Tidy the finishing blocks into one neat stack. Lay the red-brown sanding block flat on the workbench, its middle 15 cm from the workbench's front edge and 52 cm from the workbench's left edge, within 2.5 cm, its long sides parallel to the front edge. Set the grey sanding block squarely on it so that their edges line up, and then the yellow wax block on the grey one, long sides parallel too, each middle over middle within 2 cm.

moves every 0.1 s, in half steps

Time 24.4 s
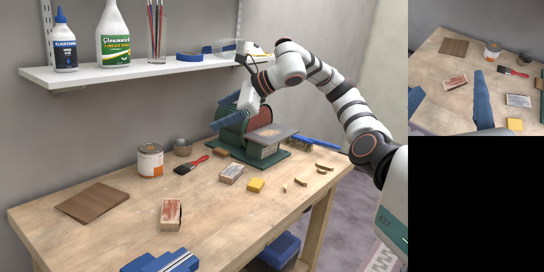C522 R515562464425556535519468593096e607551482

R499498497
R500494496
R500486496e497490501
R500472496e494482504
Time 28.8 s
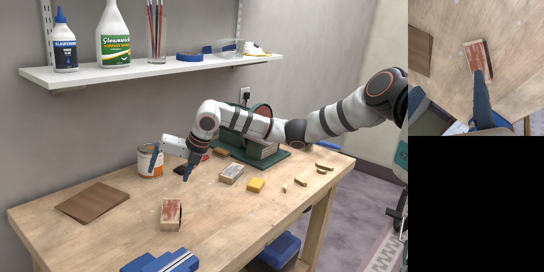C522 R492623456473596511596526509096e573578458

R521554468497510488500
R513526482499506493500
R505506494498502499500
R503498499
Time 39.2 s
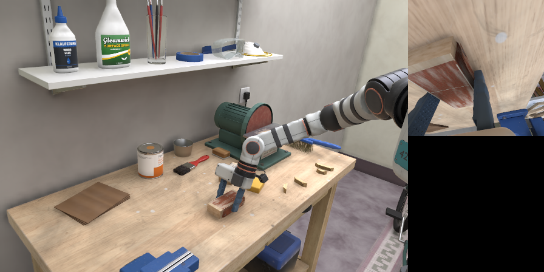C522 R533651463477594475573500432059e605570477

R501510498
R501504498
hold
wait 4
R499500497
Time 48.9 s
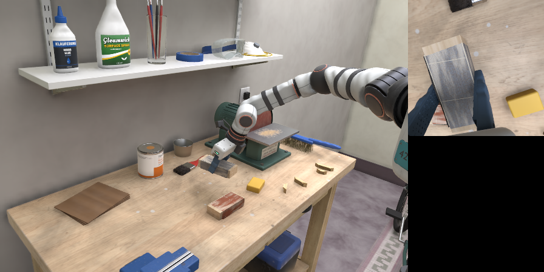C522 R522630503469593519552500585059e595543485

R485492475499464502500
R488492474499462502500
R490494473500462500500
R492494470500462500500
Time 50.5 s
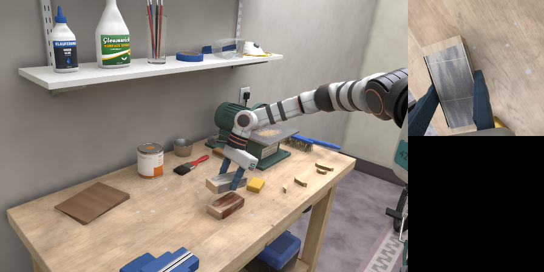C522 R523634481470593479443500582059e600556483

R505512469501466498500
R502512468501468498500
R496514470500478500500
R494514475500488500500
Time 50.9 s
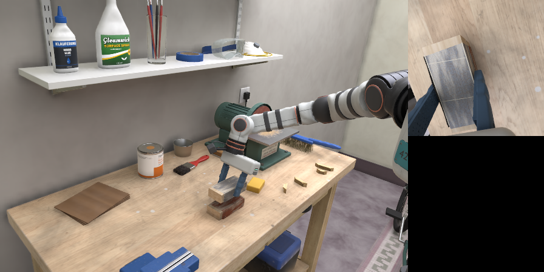C522 R522637474475593474428500569059e599565479

R496506485
hold
hold
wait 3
R501500498
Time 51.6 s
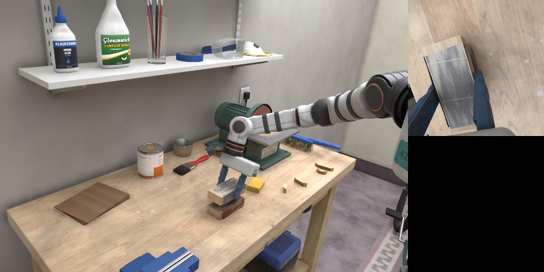C522 R522638473475593474427500568059e598567478

hold
hold
hold
R503506499
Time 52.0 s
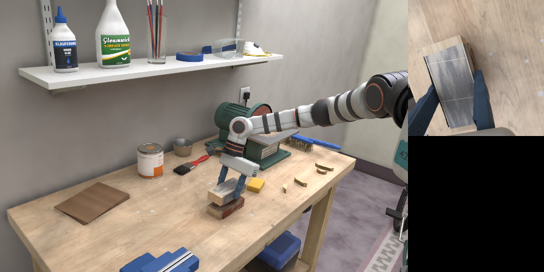C522 R522638473475593474427500568059e598567478

R503516499
R503520497
R503520497
R502516496
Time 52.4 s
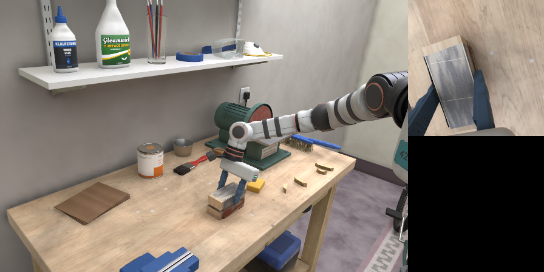C522 R522643473475593473427500568059e598570476

R502510496
hold
R503500499
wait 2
R501500498500500500537
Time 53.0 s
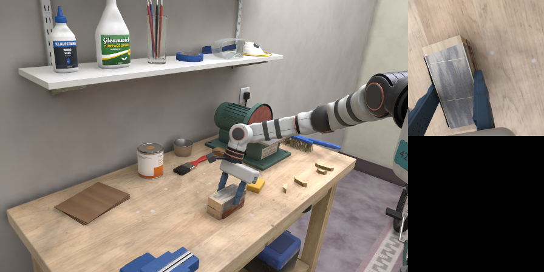C522 R522644473475593474427500568059e597571476

hold
hold
hold
hold
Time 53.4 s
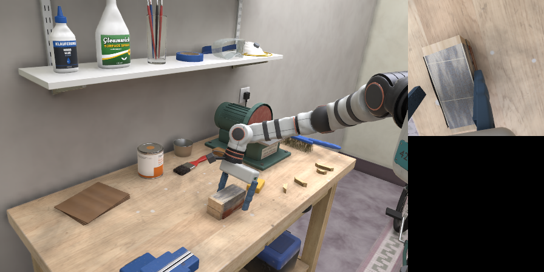C522 R522644473475593473427500568096e597572475

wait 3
R497494501
R494488504
R495478502
R501470503501500498500
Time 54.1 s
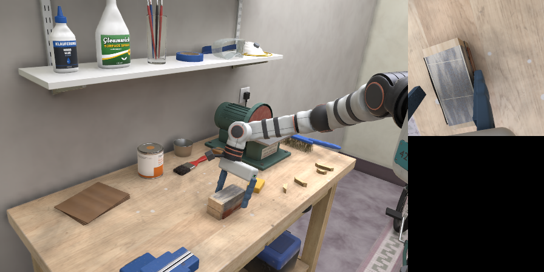C522 R521642474475593473427500568096e597570476

R517462516507496494500
R531458532516492490500
R539472544522490486500
R544490549525488483500
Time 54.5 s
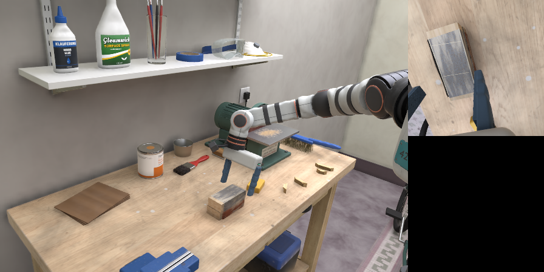C522 R527634481483597483424498565096e598559482

R543500551526486481500
R544504553527488479500
R544508553527488479500
R545508551528488482500
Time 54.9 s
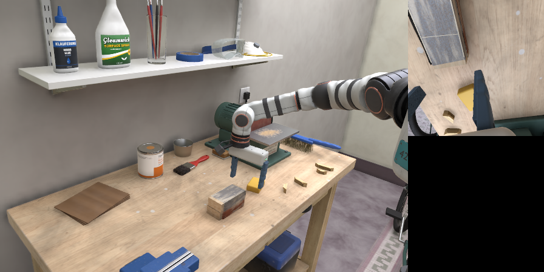C522 R536635493498600501417498556096e597555483

R545508551528488482500
R545510551526488481500
R542512548526488481500
R537512544523490484500
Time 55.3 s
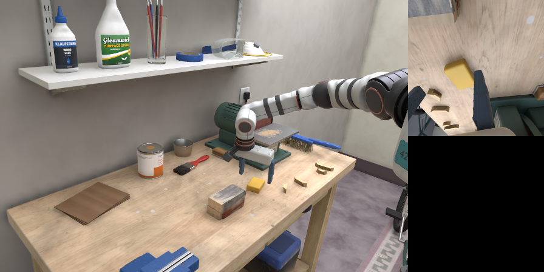C522 R545638504510597521412499547096e598554483

R529512533516494490500
R521512521507498494500
R513506510503500497500
hold
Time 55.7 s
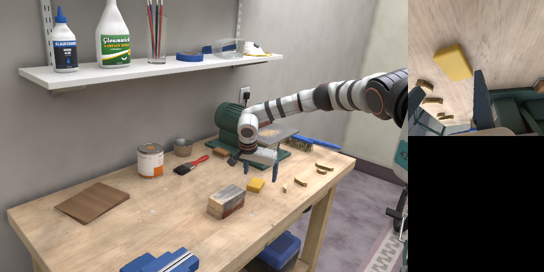C522 R550640510514595529411500545096e599556483

hold
hold
hold
R504514500
R508528502
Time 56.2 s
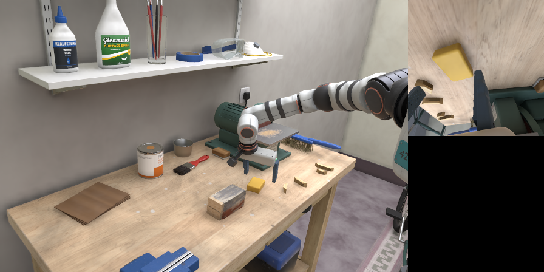C522 R550641510515595529411500545096e599557482

R513540501500498500500
R516544503
R513536501
R510524498
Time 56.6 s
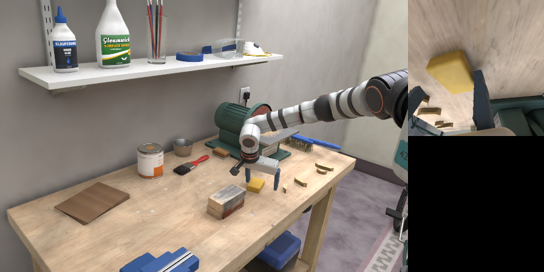C522 R553650511514595529410500544096e600564480

R505512498
R501502498
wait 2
R501498498500500500460
R501498498500500500460
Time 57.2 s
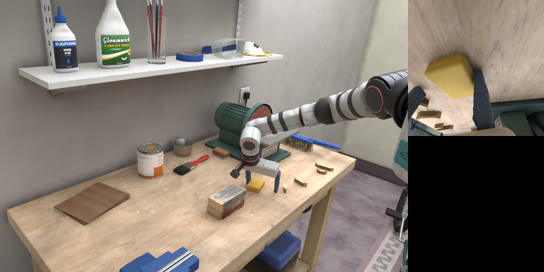C522 R553652511514595529410500544096e600566479

R501498498500500500460
hold
R501498498500500500464
hold
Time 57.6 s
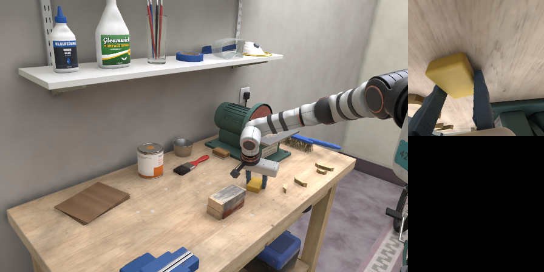C522 R553652511514595529410500544049e600565479

hold
hold
R502498496500500500495
hold
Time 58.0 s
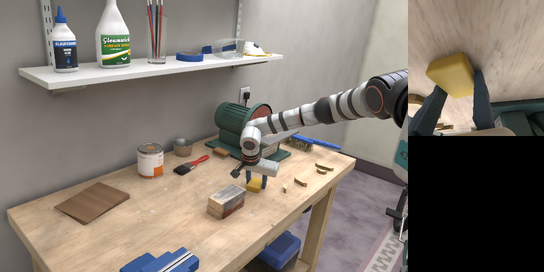C522 R554652511514595529410500544049e600565479

hold
hold
R499484497
R497468497
R494442493500504500500
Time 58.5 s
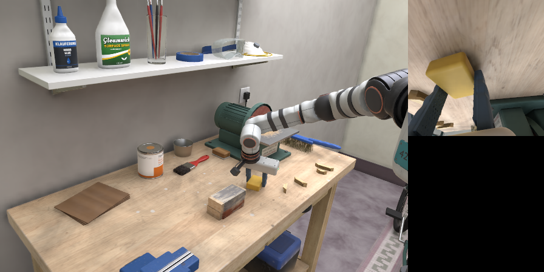C522 R553649511514595529410500544049e600562481

R489424482500508500500
R473424459500512500500
R458436439500516500500
R449454428498518499500
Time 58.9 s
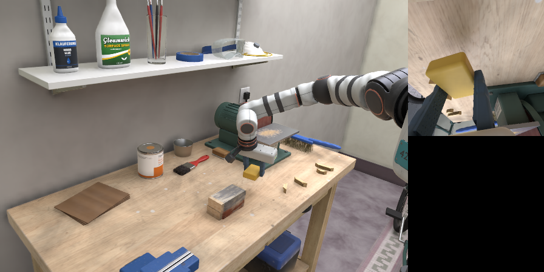C522 R547634504517595528415500552049e597551484

R443470423500518500500
R438480419502518501500
R437486418500518500500
R441492422500516500500
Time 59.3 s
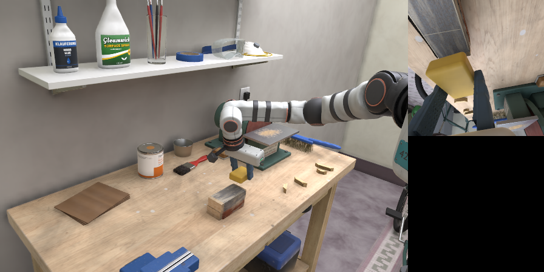C522 R535629487521595525423501563049e589568475

R449500430502512501500
R464508450501506503500
R480510471499502502500
R493506486
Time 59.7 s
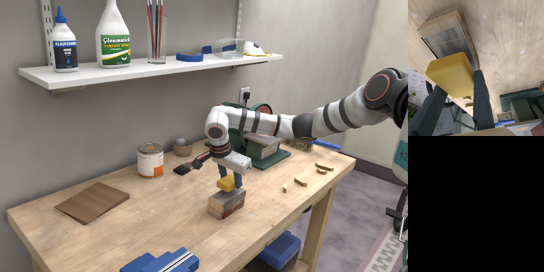C522 R526630476522595524427500568049e581576466

hold
hold
hold
R503508499
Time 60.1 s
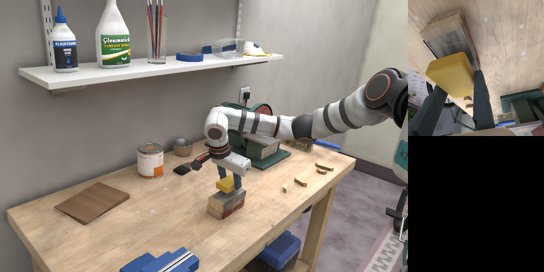C522 R526630475522595523427500568049e580576465

R503516499
R503520499
R503520499
R503516499
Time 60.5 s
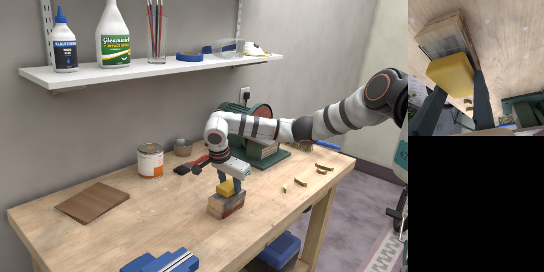C522 R526635476522595523427500568049e581578464

R501510498
R501504498
R501500498500502500500
hold
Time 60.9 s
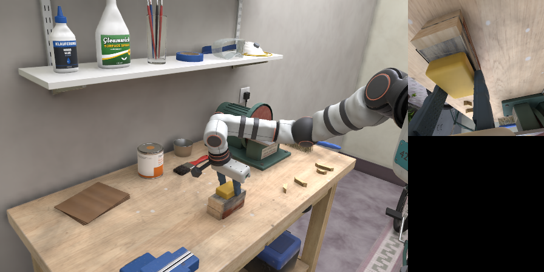C522 R526636476522595523427500568049e580578463

R501500498500500500500
hold
R501500498500500500540
R501500498500500500540
R501500498500500500540
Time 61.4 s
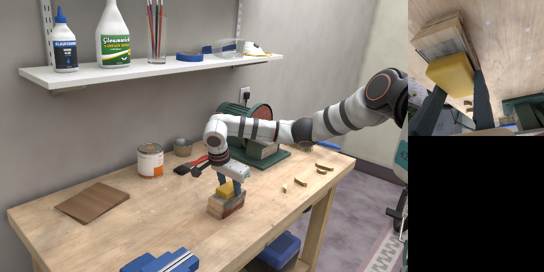C522 R526636476522595524427500568057e580578463

R501500498500500500540
R501500498500500500527
hold
R501498498
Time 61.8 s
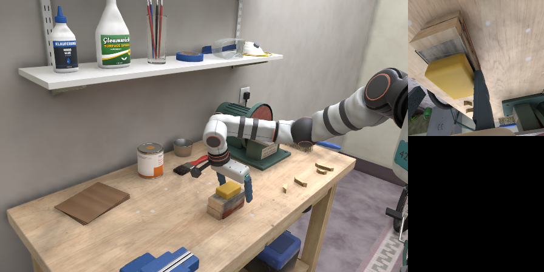C522 R526637476523595523427500568096e580578463

R499494502
R497488505
R498478504
R500468500
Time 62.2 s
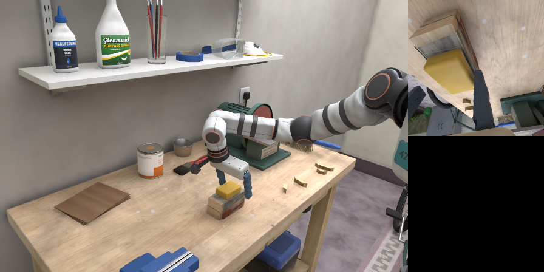C522 R525633477523595523427501568096e579577464

R507448499
R513430500
R524428505
R534438507
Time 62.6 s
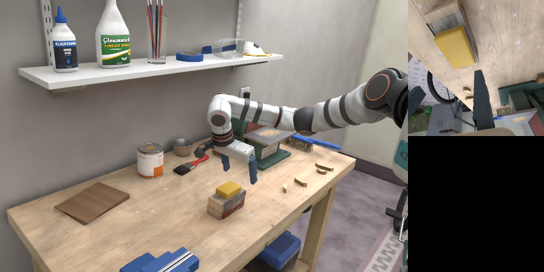C522 R529619478522595524427500568096e582572469

R532454506
R522472504
R512486499
hold
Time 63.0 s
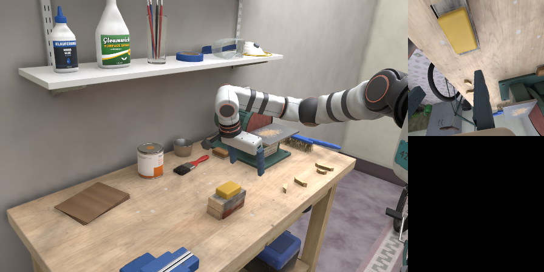C522 R533614478522595524427500568096e586566475

hold
R501500498
hold
hold
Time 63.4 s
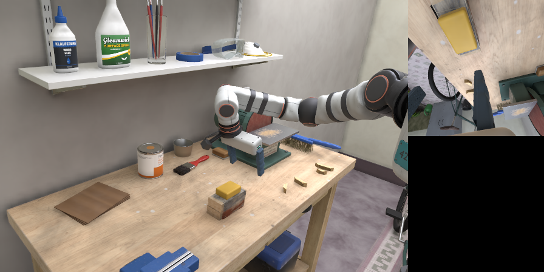C522 R532614478523595523427500568096e586566475

hold
hold
hold
hold
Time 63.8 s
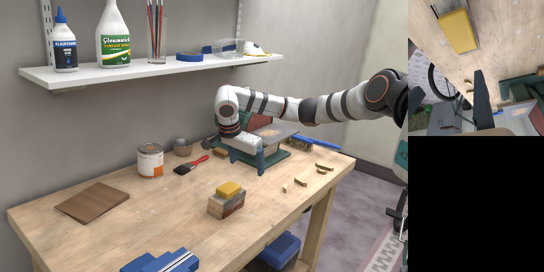C522 R532614478523595523427500568096e586566475

done
